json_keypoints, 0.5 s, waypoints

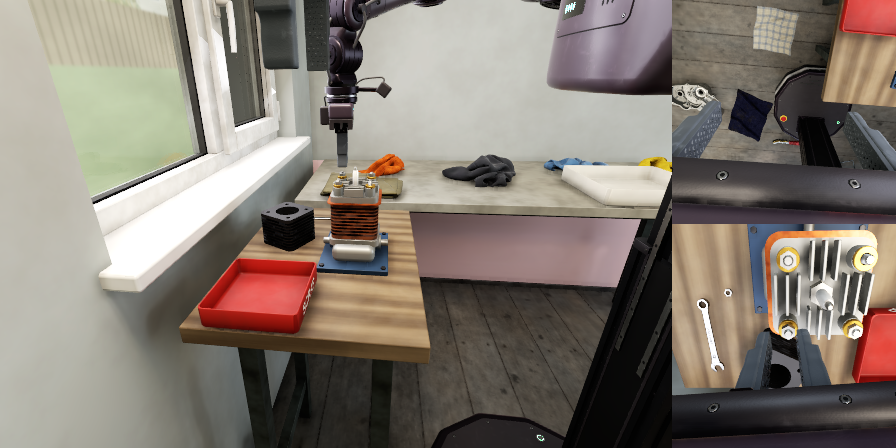R 463 -235 212, 0 -1 -100, -8 100 -1, 22. L 434 228 399, 0 0 -100, 0 -100 0, 110. Base. Camera 369 512 383, 14 -91 -40, -99 -14 -2
{"right": {"points": [462.4, -234.1, 331.7, 464.4, -255.8, 211.8, 461.2, -214.0, 211.5]}, "left": {"points": [433.7, 227.5, 519.3, 433.7, 162.5, 399.3, 433.8, 292.5, 399.4]}, "base": [0.0, 0.0, 0.000]}

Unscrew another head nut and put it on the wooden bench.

{"right": {"points": [463.5, -230.9, 309.8, 463.6, -241.1, 189.8, 463.6, -221.1, 189.8]}, "left": {"points": [433.9, 226.0, 519.3, 434.0, 161.1, 399.3, 434.1, 291.1, 399.4]}}
